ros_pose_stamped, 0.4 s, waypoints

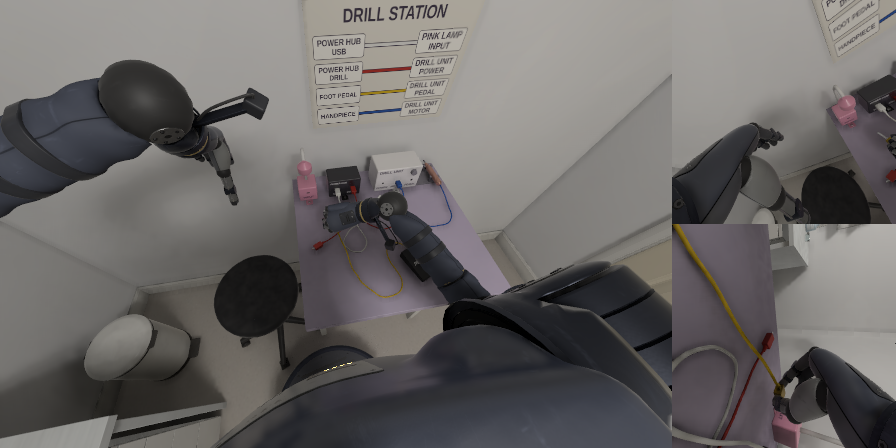R 512 -164 49, 71 6 -70, -9 100 0, 3, tips 15 34 124, 15 61 125, 7 44 65, -10 41 58, -21 40 53. L 503 49 305, 0 0 -100, -100 0 0, 96, tips 15 12 123, 21 -106 124, 4 -106 125, -13 -107 122, -28 -104 102. Camera 118 -26 614, 54 -21 -81, -36 -93 0
right_pose: {position: {x: 0.5117, y: -0.1640, z: 0.0491}, orientation: {x: -0.039, y: 0.922, z: 0.016, w: 0.384}}
right_gripper: {position: 0.0031}
right_thumb: {thumb_x: 0.0150, thumb_y: 0.0344, thumb_z: 0.1243}
right_index: {index_x: 0.0155, index_y: 0.0610, index_z: 0.1251}
right_middle: {middle_x: 0.0066, middle_y: 0.0440, middle_z: 0.0655}
right_ring: {ring_x: -0.0095, ring_y: 0.0411, ring_z: 0.0579}
right_little: {little_x: -0.0213, little_y: 0.0404, little_z: 0.0527}
left_pose: {position: {x: 0.5033, y: 0.0495, z: 0.3051}, orientation: {x: 0.707, y: -0.707, z: 0.000, w: 0.001}}
left_gripper: {position: 0.0960}
left_thumb: {thumb_x: 0.0151, thumb_y: 0.0120, thumb_z: 0.1231}
left_index: {index_x: 0.0211, index_y: -0.1057, index_z: 0.1242}
left_middle: {middle_x: 0.0040, middle_y: -0.1062, middle_z: 0.1253}
left_ring: {ring_x: -0.0125, ring_y: -0.1069, ring_z: 0.1216}
left_little: {little_x: -0.0281, little_y: -0.1044, little_z: 0.1022}

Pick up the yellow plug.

right_pose: {position: {x: 0.5096, y: -0.2544, z: 0.0735}, orientation: {x: -0.004, y: 0.923, z: 0.002, w: 0.384}}
right_gripper: {position: 0.0000}
right_thumb: {thumb_x: 0.0161, thumb_y: 0.0482, thumb_z: 0.1197}
right_index: {index_x: 0.0174, index_y: 0.0478, index_z: 0.1204}
right_middle: {middle_x: 0.0066, middle_y: 0.0450, middle_z: 0.0631}
right_ring: {ring_x: -0.0100, ring_y: 0.0418, ring_z: 0.0564}
right_little: {little_x: -0.0214, little_y: 0.0415, little_z: 0.0514}
left_pose: {position: {x: 0.5034, y: 0.0491, z: 0.3052}, orientation: {x: 0.707, y: -0.707, z: 0.000, w: 0.000}}
